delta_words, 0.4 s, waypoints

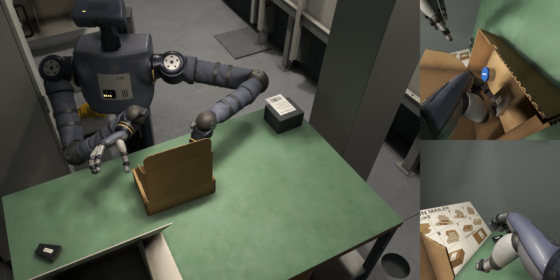R -316 975 829, 13 49 -86, -79 -47 -39, 83, tips 15 -2 124, 21 95 126, 4 96 126, -13 97 122, -27 94 107. L -78 1106 880, 20 86 -46, 92 0 40, 2, tips 17 -36 121, 17 -61 122, 6 -43 71, -10 -40 63, -21 -39 57. Base. Camera 1150, 0 71 70, 100 0 0

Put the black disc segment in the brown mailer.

R down 1 away 1t500500500i500500500m500500500r500500500l499503498 L up 8 away 2 tipaway 0 open 35t498525504i499479503m500500502r500500502l501500502 B500500500
